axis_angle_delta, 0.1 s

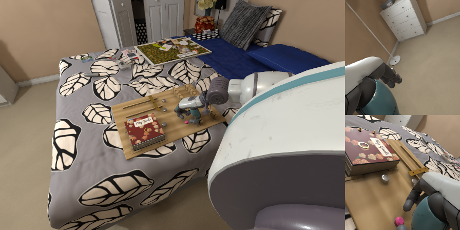R 409 -577 720, 0 -1 -100, 100 -8 0, 18, tips 24 31 133, 26 83 135, 8 54 93. L 788 338 1074, 0 0 -100, -100 0 0, 119, tips 22 14 152, 30 -130 154, 6 -130 154. Base. Head -60 45. Camera 202 -70 1299, 35 -61 -71, -87 -50 0

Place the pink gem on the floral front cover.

right position: -0.1 0.0 -1.4; rotation: 0.97 -0.19 -0.14 0.4; gripper: 1.7; thumb: 0.0 0.2 0.0; index: 0.0 0.2 0.0; middle: -0.1 0.0 0.0
left position: 0.0 0.0 0.0
base: 0.0 0.0 0.0
head: 0.1 0.0
